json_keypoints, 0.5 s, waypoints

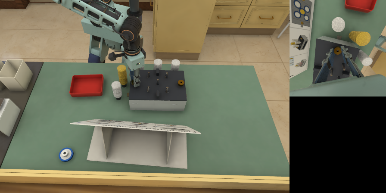R 319 312 123, 0 0 -100, -64 -77 -1, 27. Camera 838 583 858, -51 -22 -83, -39 92 0
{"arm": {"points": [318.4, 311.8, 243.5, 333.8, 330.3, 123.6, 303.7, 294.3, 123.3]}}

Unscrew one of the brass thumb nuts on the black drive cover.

{"arm": {"points": [318.5, 309.3, 241.5, 312.5, 325.2, 121.4, 325.2, 293.1, 121.5]}}
